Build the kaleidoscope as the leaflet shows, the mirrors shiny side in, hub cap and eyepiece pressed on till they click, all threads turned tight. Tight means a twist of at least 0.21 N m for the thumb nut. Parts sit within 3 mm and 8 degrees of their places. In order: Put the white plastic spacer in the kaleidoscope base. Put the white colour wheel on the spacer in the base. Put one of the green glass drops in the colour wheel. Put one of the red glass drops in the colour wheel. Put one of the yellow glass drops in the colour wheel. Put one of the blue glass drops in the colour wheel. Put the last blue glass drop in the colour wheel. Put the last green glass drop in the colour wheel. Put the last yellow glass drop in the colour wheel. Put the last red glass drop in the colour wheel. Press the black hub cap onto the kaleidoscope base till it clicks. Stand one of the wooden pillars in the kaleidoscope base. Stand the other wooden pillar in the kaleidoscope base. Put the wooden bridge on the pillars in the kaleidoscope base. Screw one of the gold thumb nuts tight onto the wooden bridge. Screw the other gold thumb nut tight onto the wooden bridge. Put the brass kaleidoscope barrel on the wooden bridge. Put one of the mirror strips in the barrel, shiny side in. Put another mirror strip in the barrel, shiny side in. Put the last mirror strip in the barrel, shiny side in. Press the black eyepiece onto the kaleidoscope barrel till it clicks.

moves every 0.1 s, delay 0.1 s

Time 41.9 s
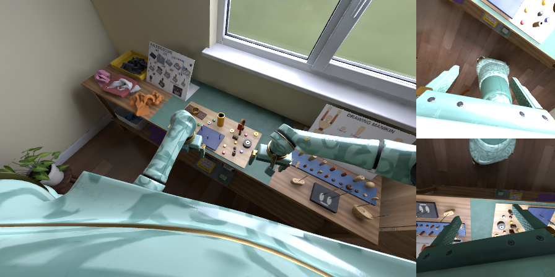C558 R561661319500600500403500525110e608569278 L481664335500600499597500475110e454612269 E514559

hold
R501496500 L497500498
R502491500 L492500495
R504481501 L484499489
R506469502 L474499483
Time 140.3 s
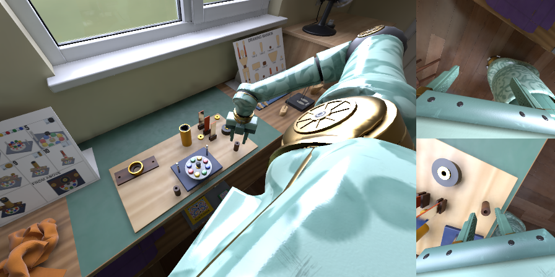C549 R534633366501600500596500470037e588535345 L426666201501600500561500579110e486609161 E448549

R500516500
R500514500500500501500
R500509500
R500504500500500500500
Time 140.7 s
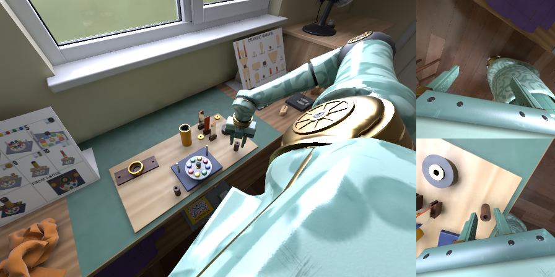C549 R534639365500600500596500470036e586538346 L426666201501600500561500579110e486609161 E448549

hold
R500500500
R500500499500500500479
hold
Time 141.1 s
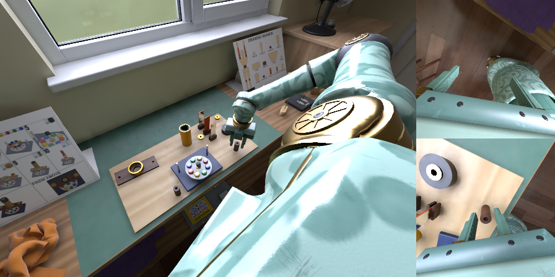C549 R533640365500600500596500470036e586539346 L426666201501600500561500579110e486609161 E448549

hold
hold
hold
R500499500500500500490
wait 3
R498496499
R494491498
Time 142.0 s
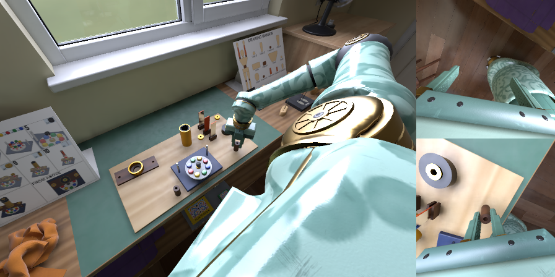C549 R533640365500600500596500470021e586539346 L426666201501600500561500579110e486609161 E448549

R485480495
R476470492
R467463490
R461461488
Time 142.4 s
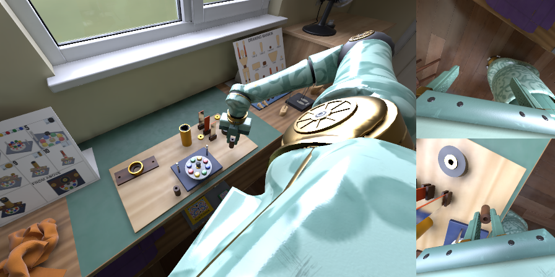C549 R524628362500600500596500470021e585538347 L426666201501600500561500579110e486609161 E448549

R458465487
R459473487
R463485489
R470496491e476515511
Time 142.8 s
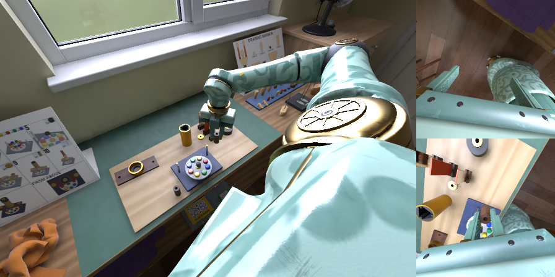C549 R508617358500600500596500470021e579543350 L426666201501600500561500579110e486609161 E448549

R481504494e484510507
R490506497e491505504
R497505498
hold
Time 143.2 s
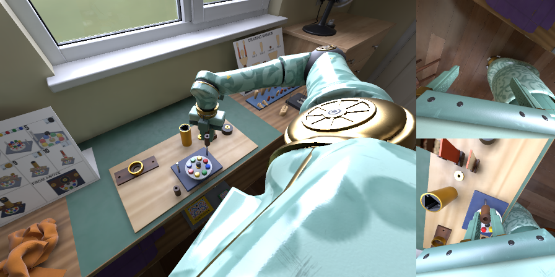C549 R501618355500600500596499470021e572547353 L426666201501600500561500579110e486609161 E448549

hold
R500502500501500501500
R500505500
R501507499
R501508499
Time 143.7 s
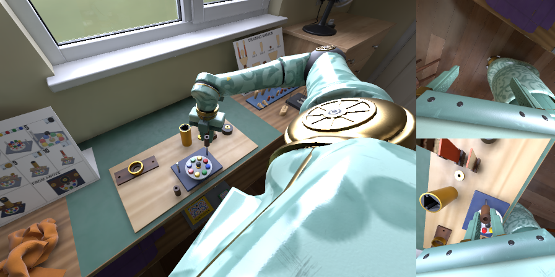C549 R501619355500600501596501470021e572547353 L426666201501600500561500579110e486609161 E448549

R500513500
R500518500
R500522500
R500523499
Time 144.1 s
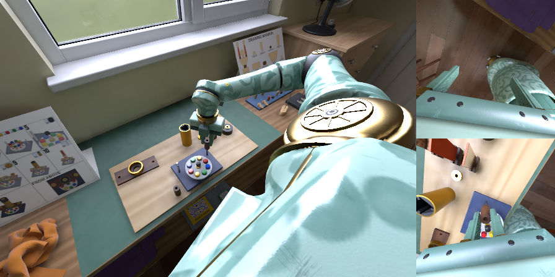C549 R501626355500600500596500470021e570550353 L426666201501600500561500579110e486609161 E448549

R500522500
R500519500
R500513500
R500508499
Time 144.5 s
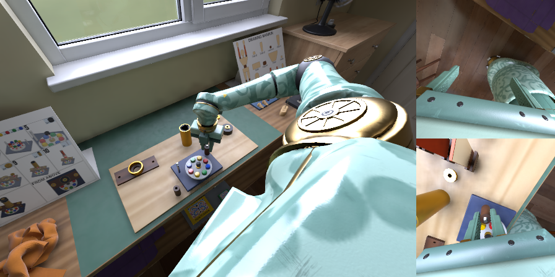C549 R501634355500600500596500470021e569553353 L426665200501600500561500579110e486609161 E448549

hold
hold
hold
R501500500500500500510
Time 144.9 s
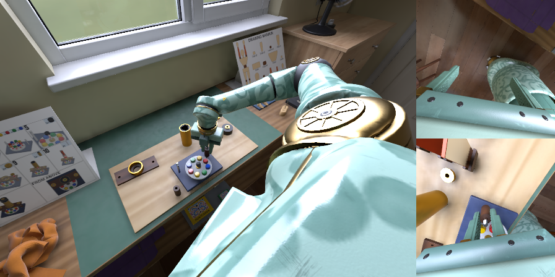C549 R501636355499600501596501470021e569554353 L426666201501600500561500579110e486609161 E448549

R501500500500500500508
R500500500
hold
hold
hold
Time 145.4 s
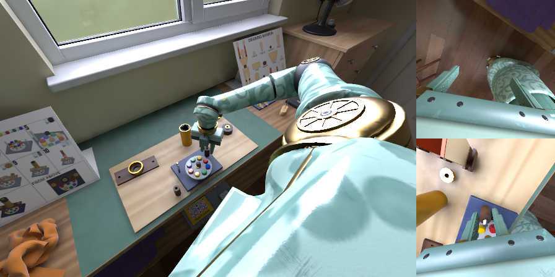C549 R501637355499600501596501470029e569554353 L426666201501600500561500579110e486609161 E448549

R500496500
R500491499
R500480498500499500500
R498470496500496500503
R493464489500488500500
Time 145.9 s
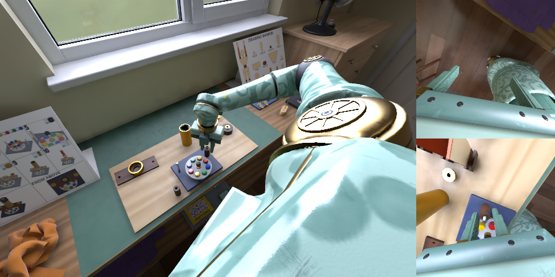C549 R501631355499600501596501472031e570551353 L426666200501600500561500579110e486609161 E448549

R487465480500479500505
R482475474500473500500
R480486470499469499503
R480494469499468499500
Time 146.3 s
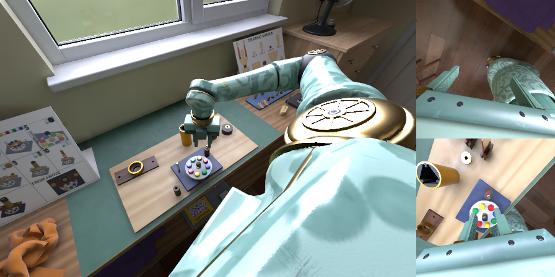C549 R496619348499600501600501498037e568550355 L426666201501600500561500579110e486609161 E448549

R479499468500467500500
R479503468500467500500
R479507468500468500500e467509504
R480516469500468500500
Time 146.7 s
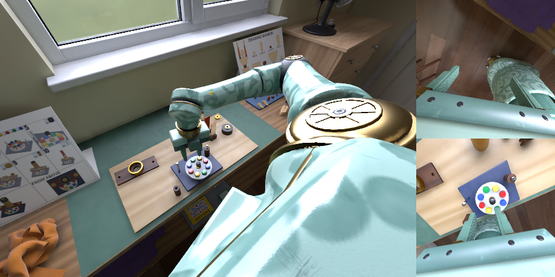C549 R488618334500600500589500545040e556555357 L426666201501600500561500579110e486609161 E448549

R480524469500468500500
R481528469500469500500
R482525472500471500500
R487518479500479501500
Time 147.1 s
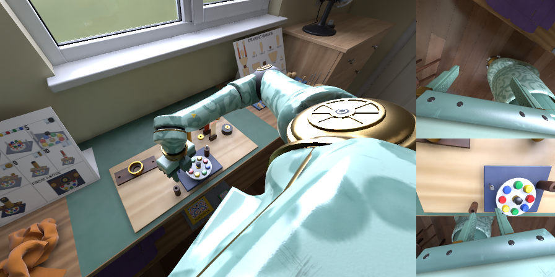C549 R478629320501600500554500584040e537563356 L426666201501600500561500579110e486609161 E448549

R493509488500488501500
R497503495
R499500499499499500500
R500500499
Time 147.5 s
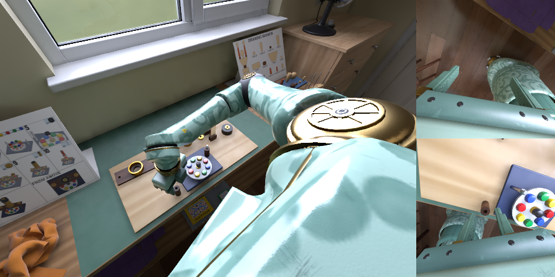C549 R475633315500600500540500592040e533565355 L426666201501600500561500579110e486609161 E448549

R501500500500500500500
hold
R500500500500500500497
R499503500
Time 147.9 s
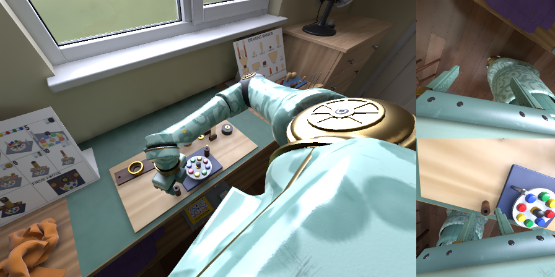C549 R475633315500600500539500592039e533565355 L426666201501600500561500579110e486609161 E448549

R499507500
R500512500
R500515500
R500513500
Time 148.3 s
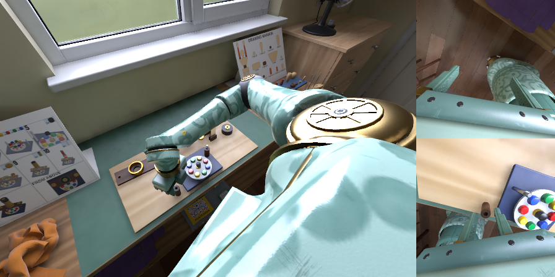C549 R475637315500600500539500592037e533567354 L426666201501600500561500579110e486609161 E448549

R500509500
hold
R501501500
hold
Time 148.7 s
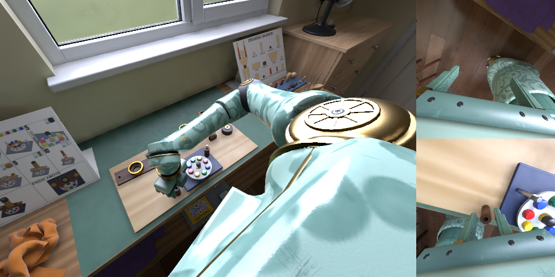C549 R475640315500600500539500592037e533568354 L426666201501600500561500579110e486609161 E448549

R500500500500500500478
hold
hold
hold
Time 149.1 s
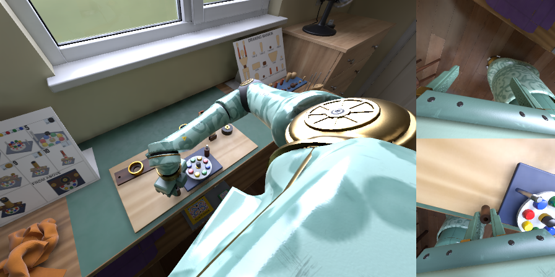C549 R475640315500600500539500592021e533568354 L426666201501600500561500579110e486609161 E448549

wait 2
R501496500500500500490
R500490501500499500500
R500479504500495500500
R500468509500489500500
R500462516500482500500
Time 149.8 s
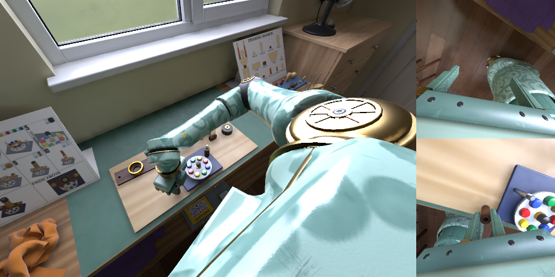C549 R475636316500600500537500593021e534566355 L426666201501600500561500579110e486609161 E448549

R500461522500476500500
R500465525500472500500
R500472525500471499500
R499486524501473499500
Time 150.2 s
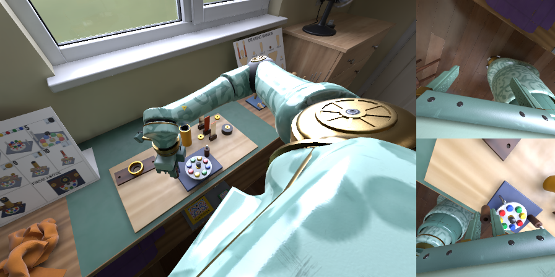C549 R475620325500600500504500600021e538554359 L426666201501600500561500579110e486609161 E448549

R499497523501474500500
R500505517500481500500
R501507510500489500500
R501505504
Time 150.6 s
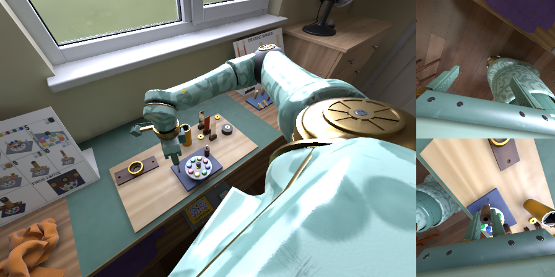C549 R474617334500600500469500595021e540549360 L426666201501600500561500579110e486609161 E448549

hold
hold
hold
R500499500500499500500
R500500500
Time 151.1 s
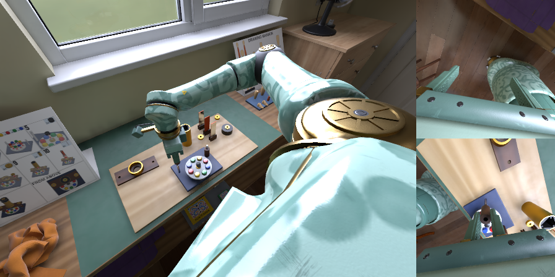C549 R475619335500600500465500594021e541549360 L426666201501600500561500579110e486609161 E448549

R499502500
R499505500500501500500
R500507500
R500509499
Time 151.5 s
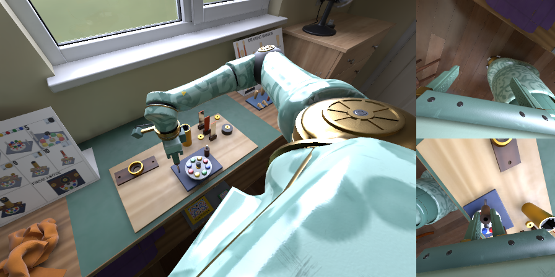C549 R474620335501600500465500594021e540550360 L426666201501600500561500579110e486609161 E448549

R500513500
R500518500
R500522500
R500523500
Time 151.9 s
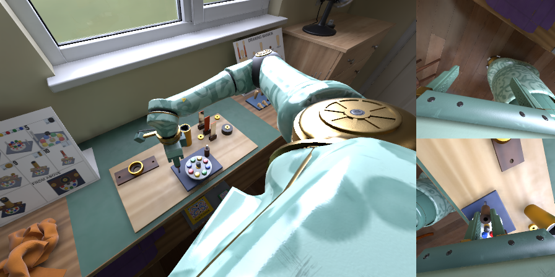C549 R474626335501600500465500594021e539553359 L426666201501600500561500579110e486609161 E448549

R500521500
R501518499
R501513499
R500508500
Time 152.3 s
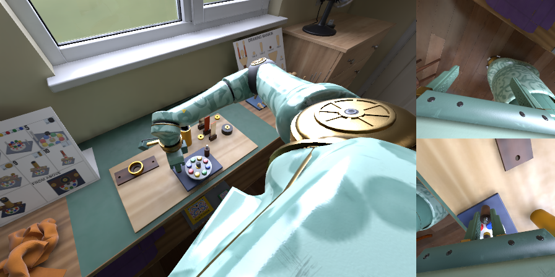C549 R474635335501600500465500594021e538557358 L426666201501600500561500579110e486609161 E448549

R500503500
hold
hold
R500500500500500500510
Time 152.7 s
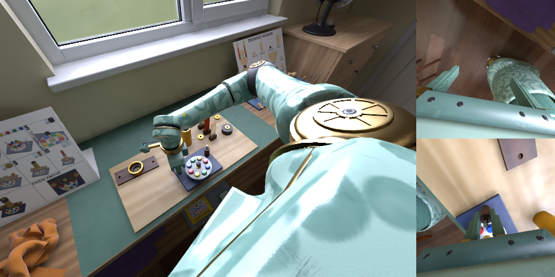C549 R474637335500600500465500594021e538558358 L426666201501600500561500579110e486609161 E448549

R500500500500500500508
hold
hold
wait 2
R500495500
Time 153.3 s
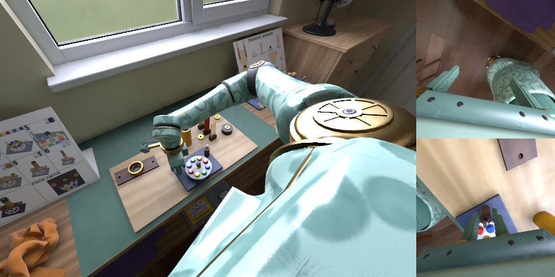C549 R474637335501600500465500594029e538558358 L426666201501600500561500579110e486609161 E448549

R500489500
R499477500
R495466500500499500515
R484466501500497500500
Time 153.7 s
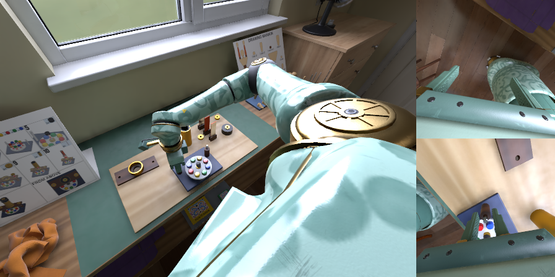C549 R474630335500600500465500594029e539554359 L426666201501600500561500579110e486609161 E448549

R471474503500496500534
R457488504500495500500
R447502504500494500506
R444517504500493500500
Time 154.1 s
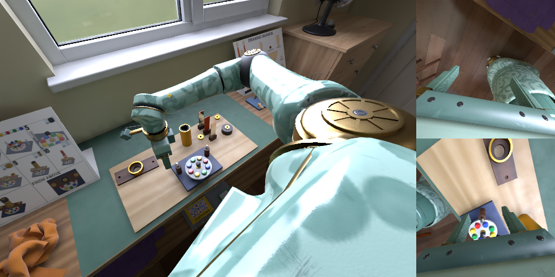C549 R462621336500600500460500592068e529551359 L426666201501600500561500579110e486609161 E448549

R445528504500492500500
R449534504500493501500
R457532504501495501500
R472523503501497501500
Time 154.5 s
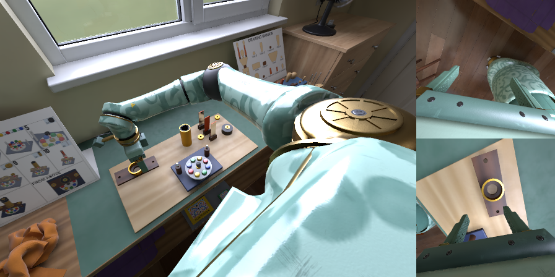C549 R439632338501600499450501587074e507557350 L426666201501600500561500579110e486609161 E448549

R485513501501498501500
hold
R499502500
hold
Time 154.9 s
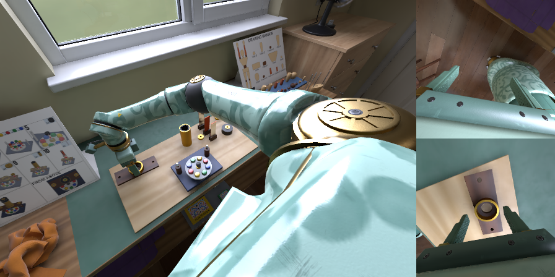C549 R431638339501600500448500585074e499561345 L426666201501600500561500579110e486609161 E448549

R500500500
hold
R500502500
R500505501
R500509501
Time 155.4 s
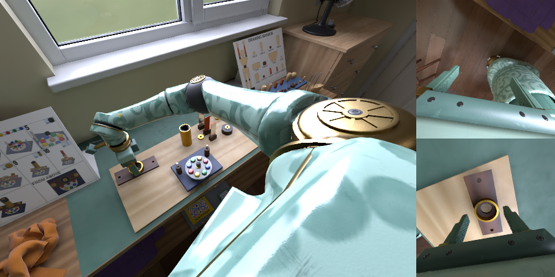C549 R431639339500600500448500585074e499561345 L426666201501600500561500579110e486609161 E448549

R499512501500499501500
R500514500
R500514500500500500500
R500510500
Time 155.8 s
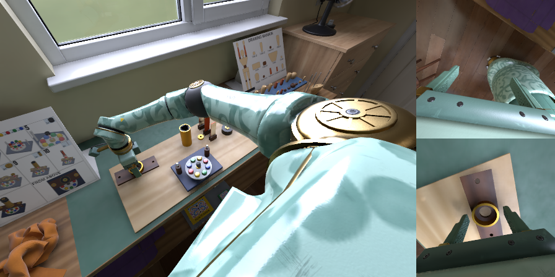C549 R431644339500600500447500585074e499564343 L426666201501600500561500579110e486609161 E448549

R500506499
R501503500
hold
hold
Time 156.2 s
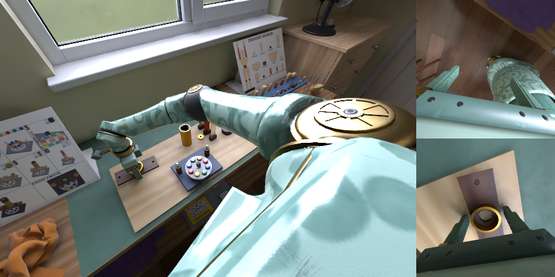C549 R431647339500600500447500585074e498566342 L426666201501600500561500579110e486609161 E448549

R500499499500500500477
hold
hold
R500499500
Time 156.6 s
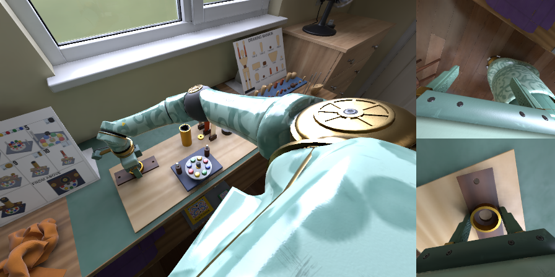C549 R431647339500600500447500585059e498566342 L426666201501600500561500579110e486609161 E448549

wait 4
R500498500
hold
hold
hold
R503496500
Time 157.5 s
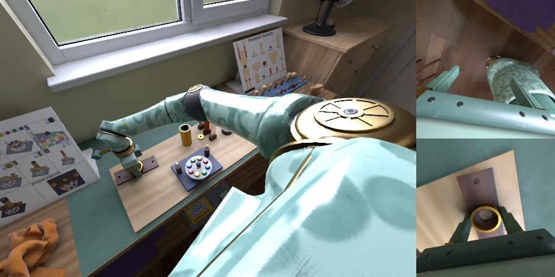C549 R430647339500600500447500585059e498566342 L426666201501600500561500579110e486609161 E448549

R507491500
R516481501500499500500
R527471503500498500500
R538464505500498500500
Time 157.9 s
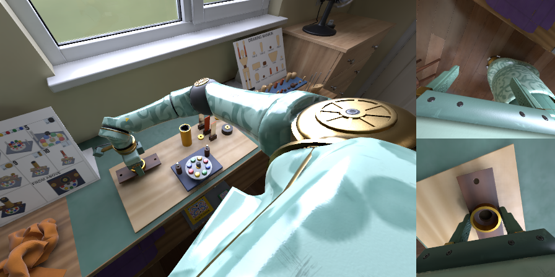C549 R435641340500600500446499584059e502563345 L426666201501600500561500579110e486609161 E448549

R545462505499498499500
R549464505499498499500
R550468505499498499500
R551478505500497499500
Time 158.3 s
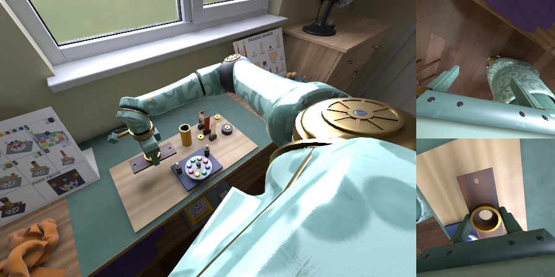C549 R457624342499600500444499583059e526551358 L426666201501600500561499579110e486609161 E448549

R550488505500497499500
R550495505
R548499505499498499500
R542503504
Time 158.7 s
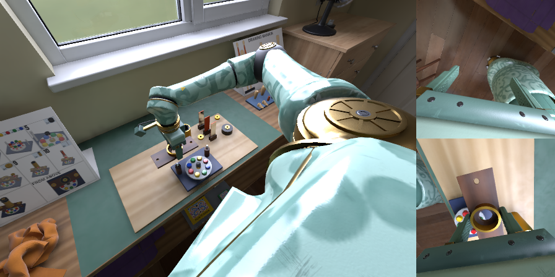C549 R475621344499600500441499581059e541548360 L426666201501600500561500579110e486609161 E448549

R534505503500498499500
R521506502
R511506501
R504504500
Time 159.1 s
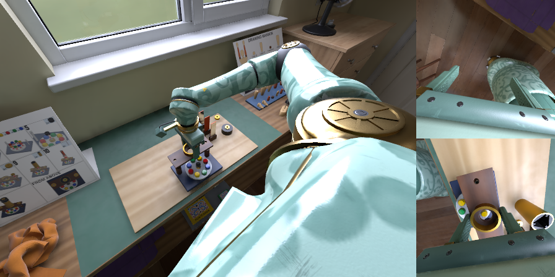C549 R487624345500600500439500579059e555547359 L426666201501600500561500579110e486609161 E448549

hold
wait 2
R500500500
R501502500
R501503499
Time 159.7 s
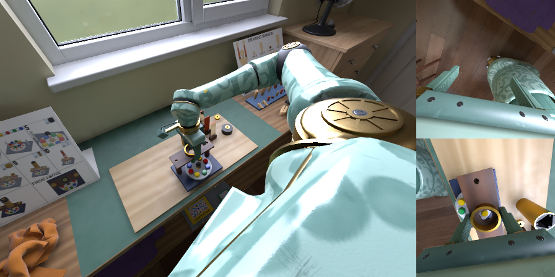C549 R488625345500600500439500579059e555547359 L426666201501600500561500579110e486609161 E448549

R501504499501501500500
R500504500
R500505500
R500505500
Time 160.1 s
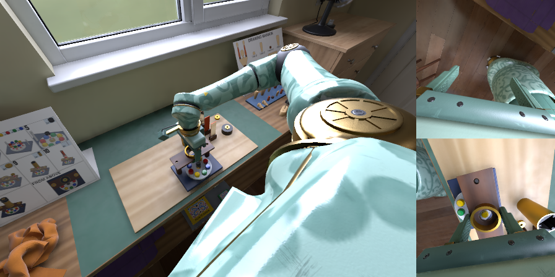C549 R488627345500600501440499580059e555548359 L426666201501600500561500579110e486609161 E448549

R501504499
R501504499
R500504500
R500505500
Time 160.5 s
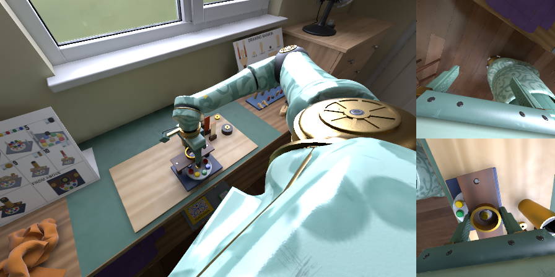C549 R488629345500600501440499580059e554549359 L426666201501600500561500579110e486609161 E448549

R500504500
R500504499
R500504499
R500503500
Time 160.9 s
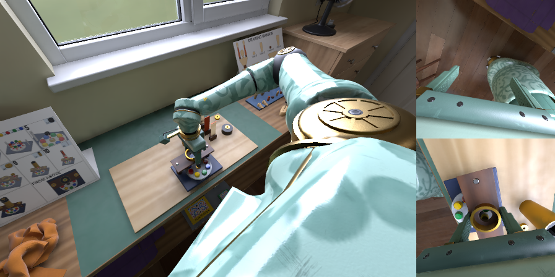C549 R488631345500600501440499580059e554550358 L426666201501600500561500579110e486609161 E448549

hold
R501500500
hold
hold
R500500500500500500510
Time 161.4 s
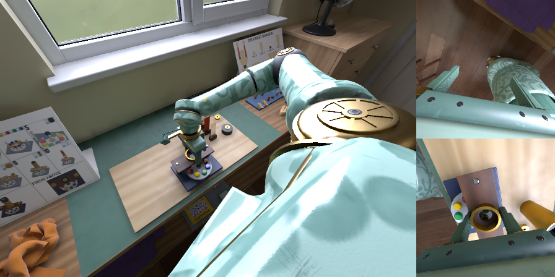C549 R488632345500600500440499580059e554550358 L426666201501600500561500579110e486609161 E448549

R500500500500500500508
hold
hold
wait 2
R500496500
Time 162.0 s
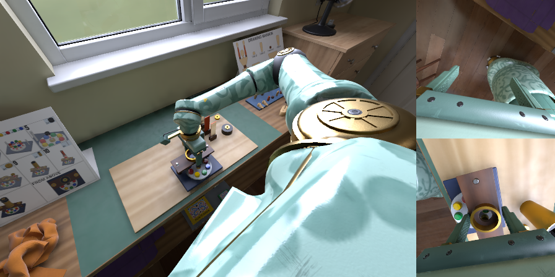C549 R488632345500600500440500580067e554550358 L426666201501600500561500579110e486609161 E448549

R501490500
R501478502
R503468507500500500491
R507464518
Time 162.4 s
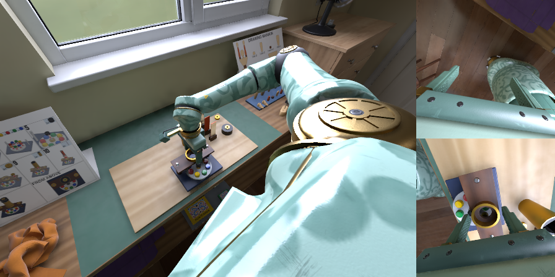C549 R488626346500600501440499580065e557547358 L426666201501600500561500579110e486609161 E448549

R511467529500501500487
R515477540
R517487547500502499496
R519495550
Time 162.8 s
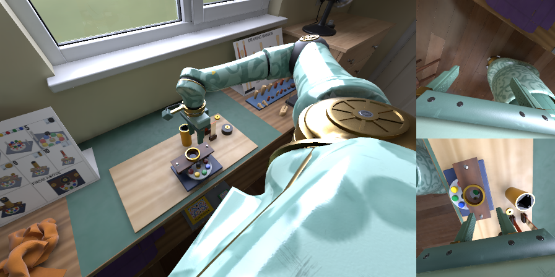C549 R492614357499600501440499580045e563543357 L426666201501600500561500579110e486609161 E448549

R519498550500501500500
R519500550500502500500
R519501549
R518506549501501500500
